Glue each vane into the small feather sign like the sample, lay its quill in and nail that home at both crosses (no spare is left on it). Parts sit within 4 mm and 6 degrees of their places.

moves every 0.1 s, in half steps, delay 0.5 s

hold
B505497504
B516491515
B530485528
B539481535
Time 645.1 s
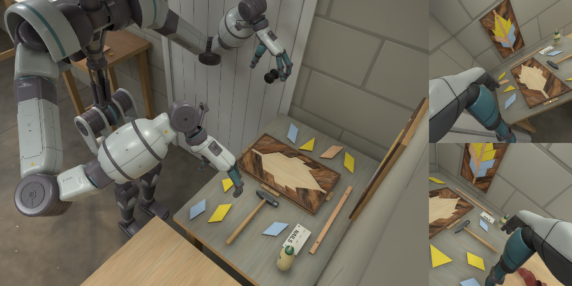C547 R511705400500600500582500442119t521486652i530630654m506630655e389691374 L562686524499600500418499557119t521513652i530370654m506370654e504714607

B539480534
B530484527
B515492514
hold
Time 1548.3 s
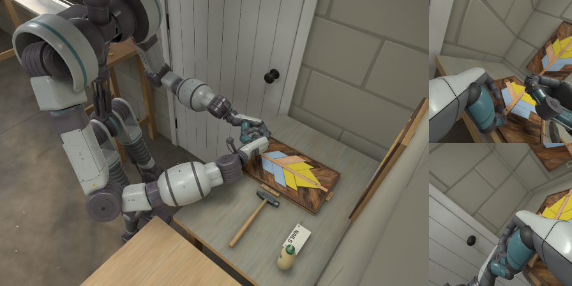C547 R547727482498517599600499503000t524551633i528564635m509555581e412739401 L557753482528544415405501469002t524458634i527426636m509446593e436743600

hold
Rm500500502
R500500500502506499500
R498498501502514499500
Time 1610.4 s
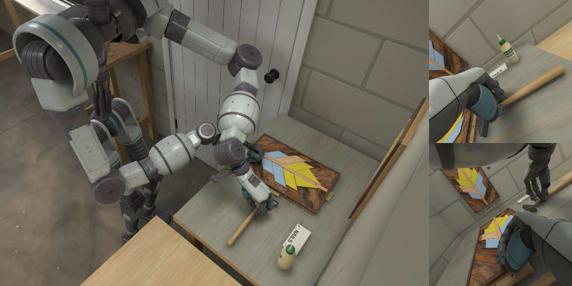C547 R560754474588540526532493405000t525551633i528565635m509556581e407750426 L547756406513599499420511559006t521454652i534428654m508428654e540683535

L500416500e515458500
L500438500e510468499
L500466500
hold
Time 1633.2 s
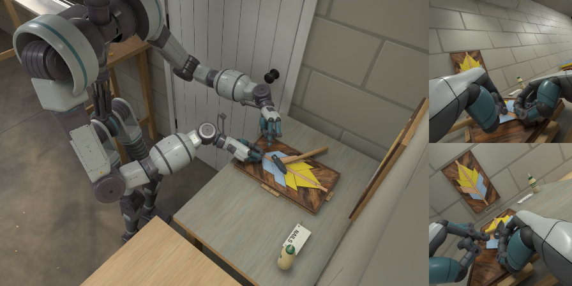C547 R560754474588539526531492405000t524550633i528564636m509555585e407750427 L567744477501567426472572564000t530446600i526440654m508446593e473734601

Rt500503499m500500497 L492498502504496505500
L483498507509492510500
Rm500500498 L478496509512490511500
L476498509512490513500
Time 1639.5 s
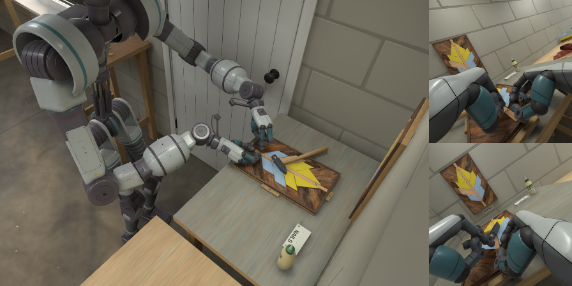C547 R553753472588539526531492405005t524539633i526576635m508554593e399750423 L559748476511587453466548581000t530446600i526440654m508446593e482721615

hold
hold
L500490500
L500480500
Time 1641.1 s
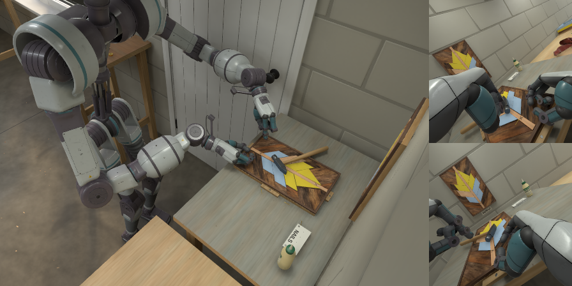C547 R548753470588539526531492405004t524540633i526576635m508554593e396750421 L562733480515590458468545584000t530446600i526440654m508446593e487715618

Lt525474510i497440502m498486538
Lt536457507i501406484m497433561
Lt535448495i510410467m498381532
Lt519450479i511440462m500384489
Lt506468481i510474477
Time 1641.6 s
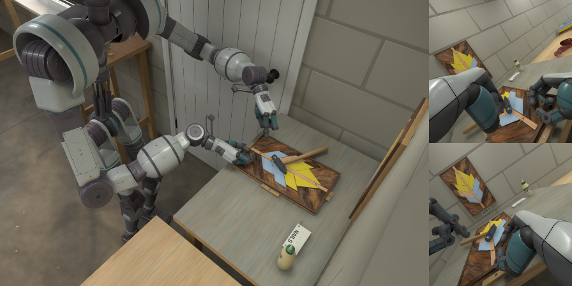C547 R548753470588539526531492405004t524540633i526576635m508554593e396750421 L562733480515590458468544584000t532445601i526437655m508446595e487715618

Lt496485488i505494494m501485488
Lt497497497i502508506m500505504
Lt503503503i499533515m500527516
Lt508507505i497557508m500553515
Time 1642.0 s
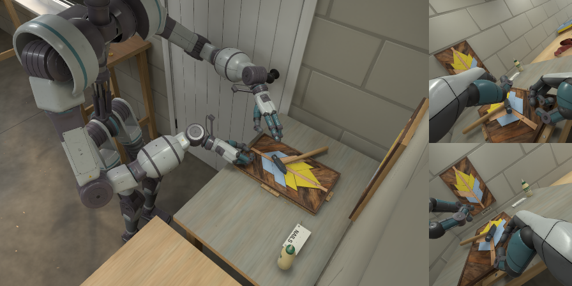C547 R548753470588539526531492405004t524540633i526576635m508554593e396750421 L562733480515590458468544584034t578387602i532333631m506333645e487715618

Lt508508506i497558493m501560502
Lt506506504m501548491
Li500512493m500525491
Li500503498m500510496
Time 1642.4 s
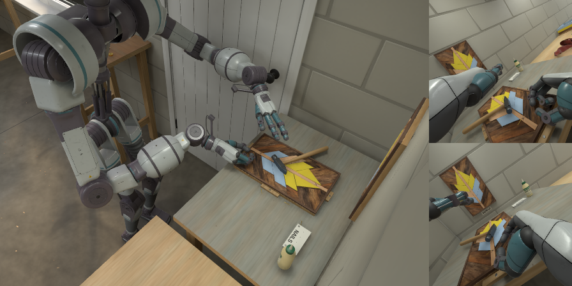C547 R548753470588539526531492405004t524540633i526576635m508554593e396750421 L562733480515590458468544584020t575373592i536340637m506326638e487715618

hold
hold
hold
hold
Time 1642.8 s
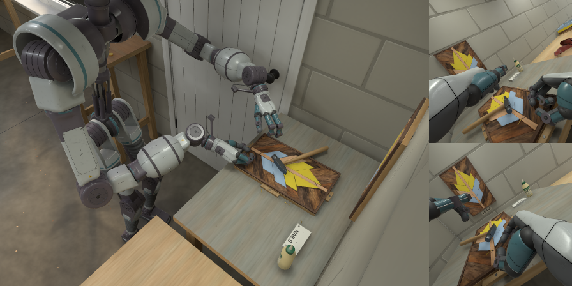C547 R548753470588539526531492405004t524540633i526576635m508554593e396750421 L562733480515590458468544584000t583381598i533398630m507392638e487715618

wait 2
Li500505498m500506498
Li499516492m500517491
Li499516492m500517491
Li500515490m500516489
Li500512489m500514488
Li500502498m500503498
Lt498500500i500502498m500503497
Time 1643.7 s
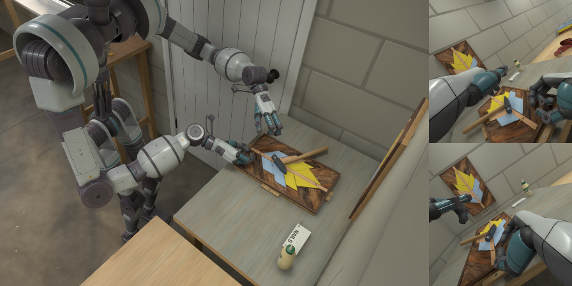C547 R548753470588539526531492405004t524540633i526576635m508554593e396750421 L562733480515590458468544584000t584382598i533406626m507403634e487715618

Lt497499500i500503497m500503497
Lt496498500i500504496m500504496
Lt494497499i500504496m500504496
Li500503497m500503496
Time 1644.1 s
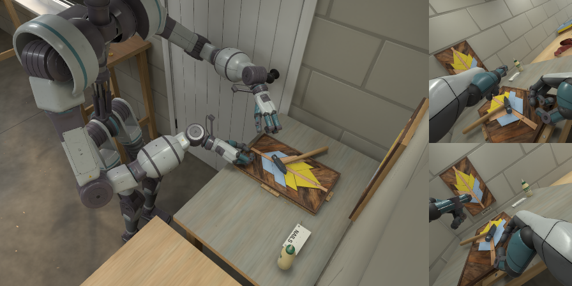C547 R548753470588539526531492405004t524540633i526576635m508554593e396750421 L562733480515590458468544584000t584382598i532422615m507421621e487715618

Lt504502501i500501498m500501498
hold
hold
Lt502501500i500504492m500505491
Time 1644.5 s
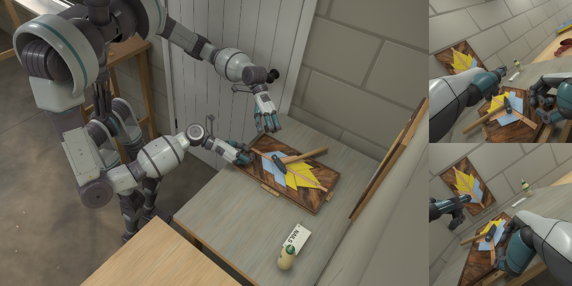C547 R548753470588539526531492405004t524540633i526576635m508554593e396750421 L562733480515590458468544584000t579380598i532426612m507424618e487715618

Li500507487m500508486
Li500508487m500508486
Li500508487m500509485
Li500507487m500508485
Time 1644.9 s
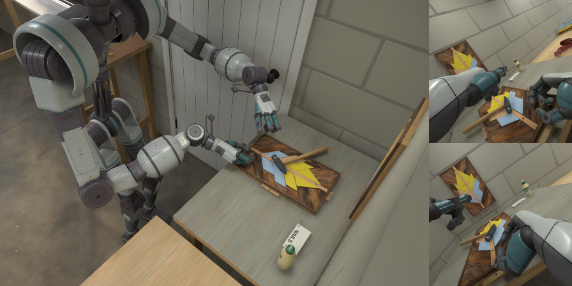C547 R548753470588539526531492405004t524540633i526576635m508554593e396750421 L562733480515590458468544584000t583382599i532427610m507425615e487715618

Lt499500500i500499500m500499500
Lt498499500i500500499m500500499
Lt497499499i500500499m500500499
Lt496498499i500500498m500500497
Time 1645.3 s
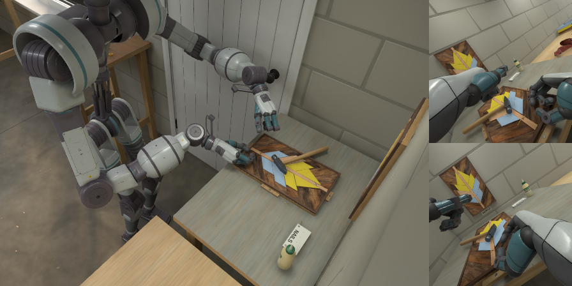C547 R548753470588539526531492405004t524540633i526576635m508554593e396750421 L562733480515590458468544584000t584382599i532436594m507435598e487715618

Lt496498499i500500497m500500496
Lt494497499i500500497m500500496
Lt494498499i500500496m500500495
Lt495498499i500500496m500500495
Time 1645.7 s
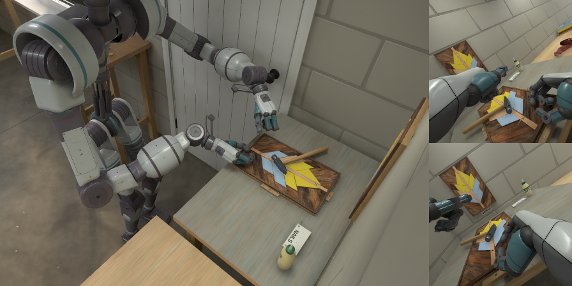C547 R548753470588539526531492405004t524540633i526576635m508554593e396750421 L562733480515590458468544584000t582381598i532438589m507438592e487715618

Lt497499499i500500496m500500495
Lt498499499i500500496m500500496
Li501500496m500500496e493514490
Lt499500500i501500496m500499496e478534475
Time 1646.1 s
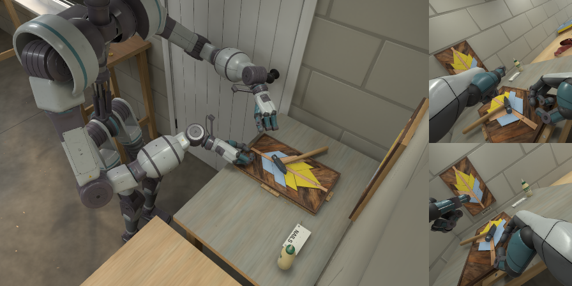C547 R548753470588539526531492405004t524540633i526576635m508554593e396750421 L562733480515590458468544584000t575378597i532438585m507438587e487715618

L499500498t499500500i500499496m500499496e468548464
Li500499496m500499495e467552458
Li500499496e465552454
Li500499496m500499495e466552450
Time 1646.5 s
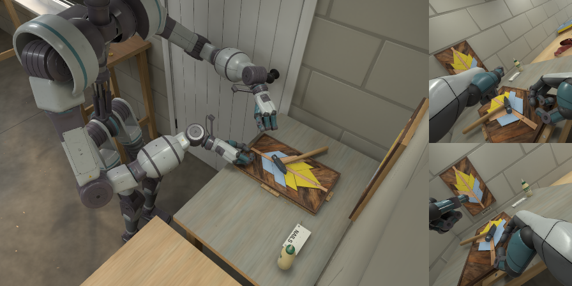C547 R548753470588539526531492405004t524540633i526576635m508554593e396750421 L562733480515590458468544584000t572377596i533438580m507438581e487716618

Li500499496m500499495e468548447
Li500499496m500499495e466548443
Li501499496m500499495e468544441
Li501499496m500499495e469542438
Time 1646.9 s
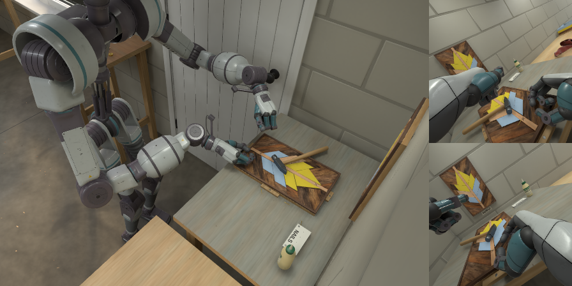C547 R548753470588539526532492405004t524540633i526576635m508554593e396750421 L562733480515590458468545584000t571377596i533439577m507439578e480726609

Li500499496m500499495e470540436
Li500499496m500499495e471536431
Lm500498495e473534429
Lm500498495e475530428
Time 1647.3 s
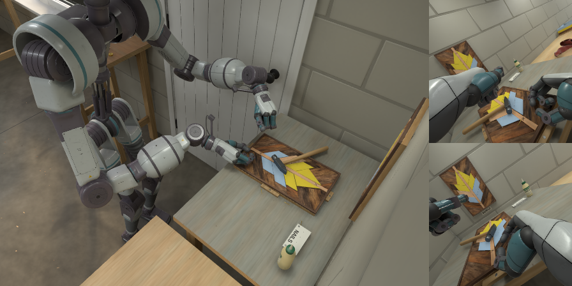C547 R548753470588539526531492405004t524540633i526576635m508554593e396750421 L562733480515589458468545584000t571377596i533441574m507441574e473736597

Le480520447
Lm500498496
hold
hold
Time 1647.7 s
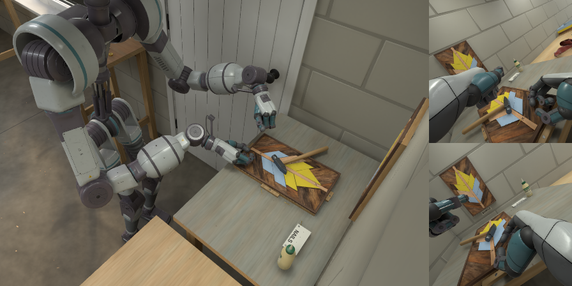C547 R548753470588539526531492405004t524540633i526576635m508554593e396750421 L562732480515589458469545584000t571377596i533442571m507443570e466744583

hold
hold
L494502516505494503500
L489506534510486505500
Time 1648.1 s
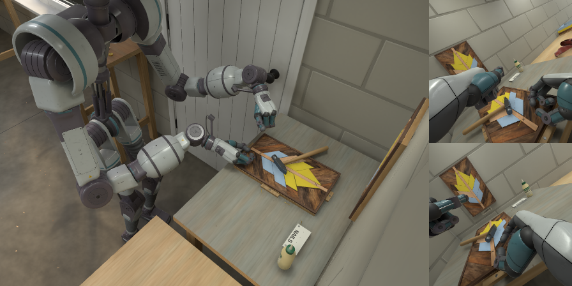C547 R548753470588539526531492405004t524540633i526576635m508554593e396750421 L562733480515590458468545584000t571377596i533442571m507445567e464747576

L482508551513482509500e475502520
L479510563516478512500e471502523
L478512567519476513500e473500527
R500500500 L480512566519476513500
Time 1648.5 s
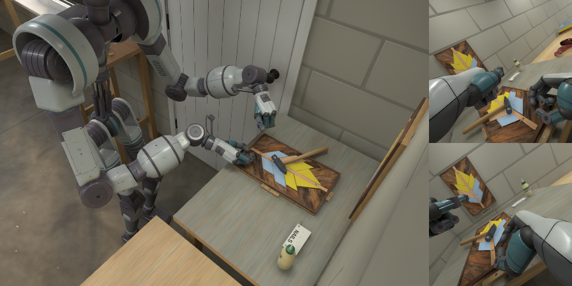C547 R548753470588539526531492405004t524540633i526576635m508554593e396750421 L562733481515590460467543584000t571377596i533442571m507445567e463747577

L480512566519476513500
L478512567519476513500
L478512567519476513500
L480512565519476513500e482498518
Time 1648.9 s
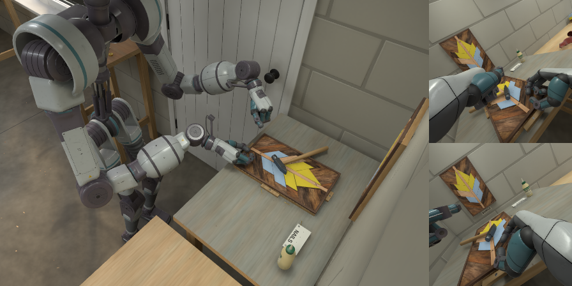C547 R548753470588539526532492405004t524540633i526576635m508554593e396750421 L557735494513595472451531581000t571377596i533442571m507445567e457747582

L482512558518478511500
L484510551515480510500
L487508541513484509500
L491506532510488505500
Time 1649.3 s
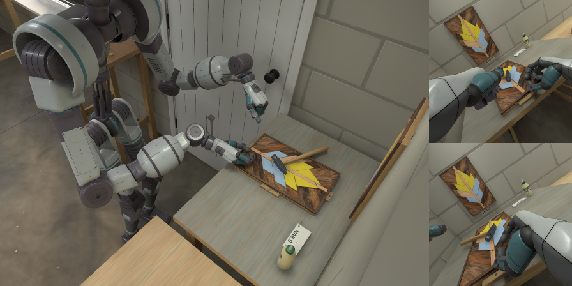C547 R548753470588539526532492405004t524540633i526576635m508554593e396750421 L553738509507599486434515574000t571377596i533442571m507445567e452746588

L494504516
L497502505502498501500
hold
hold
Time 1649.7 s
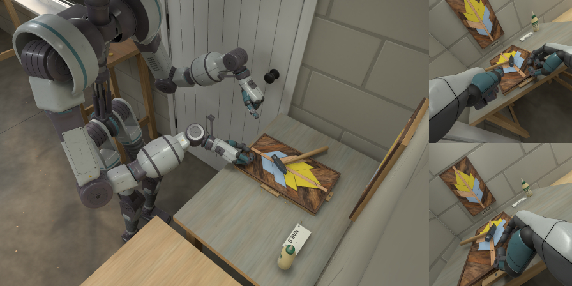C547 R548753470588539526532492405004t524540633i526576635m508554593e396750421 L549740521501600497423502564000t571377596i533442571m507445567e449746591

Li500499497m500498496
Lt510508506i500510507m500498497
Lt521540529i498515541m501501504
Lt506581550i496488575m501501512
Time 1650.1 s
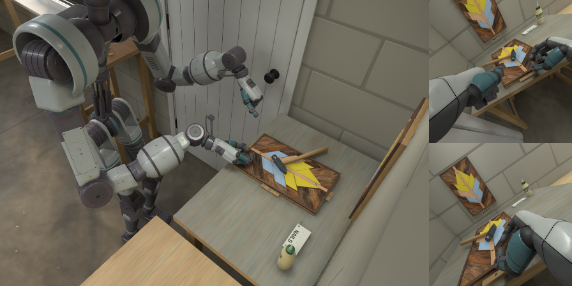C547 R548753470588539526531492405004t524540633i526576635m508554593e396750421 L548741523500600500421500562000t571377596i533442571m507445567e449745592

Lt460609550i493431574m501501523
Lt431596527i493416539m501499522
Lt444558506i493442505m500497513
Lt474525496i496477495m500498506
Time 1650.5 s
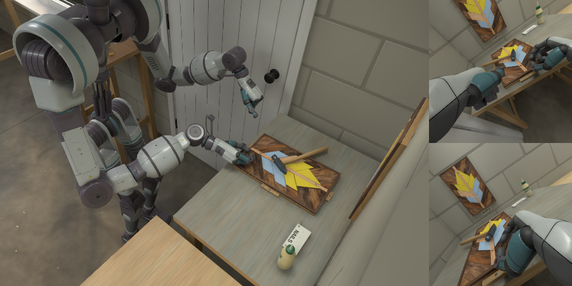C547 R548753470588539526531492405004t524540633i526576635m508554593e396750421 L548741523500600500421500562000t583389606i532456583m507446566e449745592

Lt492509497
R500498500
R500476500 Li500499500
R500446500e512498497 Li500499500
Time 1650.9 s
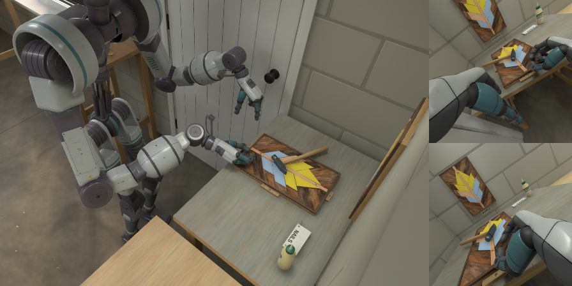C547 R548753470588539526531492405004t524540633i526576635m508554593e396750421 L548741523500600500422500562072t530505655i524378655m508446591e449745592

R500436500e517496495
R500442500e515498495
R500464500e510500499
Re504500501
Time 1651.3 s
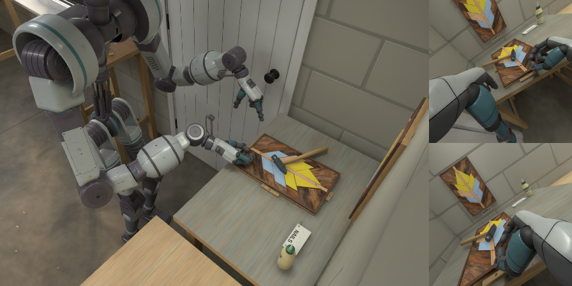C547 R548751470588539526532492405004t524540633i526576635m508554593e396750422 L548741523500600500421500562085t522513652i522371653m508445593e449745592

hold
R500498500
R500500500 L500500500
Rt500497503i499504505m500500502
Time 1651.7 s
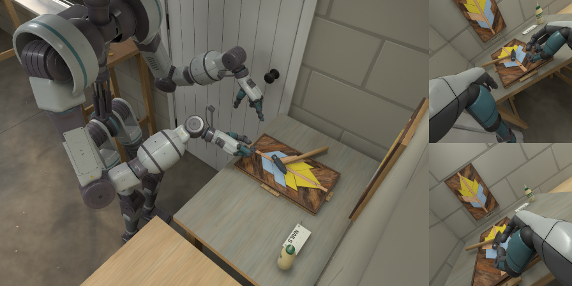C547 R548740470588540526532492405004t524540633i526576635m508554593e399749421 L548741523500600500421500562085t522514652i522370653m508445593e449746592

Rt500485514i499517515m499502519
Rt500468520i501535519m499524546
Rt499456515i506544511m499553555
Rt500463505i505529503m501565538
Rt497478498i506515498m502551513
Ri504506499m502527501
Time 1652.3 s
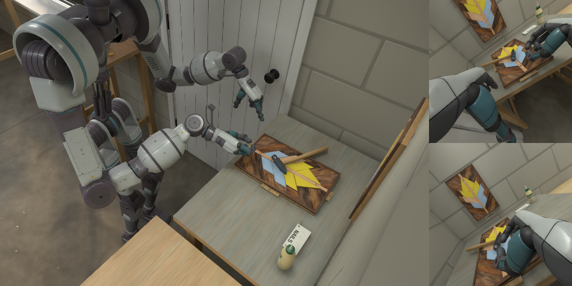C547 R548739470588539526531492405008t524538635i526579639m508554595e399749421 L548741523500600500421500562085t522514652i522370653m508445593e449746592

Rm501511499
Rt499502501i501501500m500500499
R509494495498500507500t500506501i500495500m500494499
R518486490494500516500t500509501i500491501m500491500
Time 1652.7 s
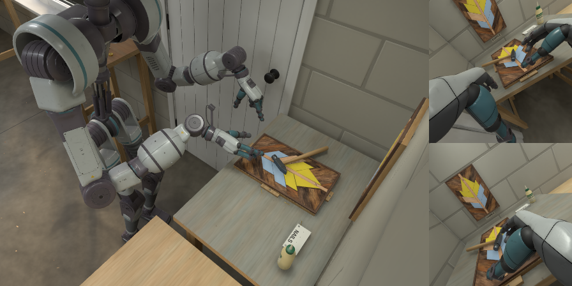C547 R548739470588539526531492405108t524491653i530626655m507613656e399749421 L548741523500600500421500562085t522514652i522370653m508445593e449746592

R530478487490502524500t500511501i500490500m500490500e558488497
R535480485490502528500t500510500i500490500m500489500e572484497
R542480486489500533500t500507500i500490500m500489500
R542482486487500535500i500490500m500489500
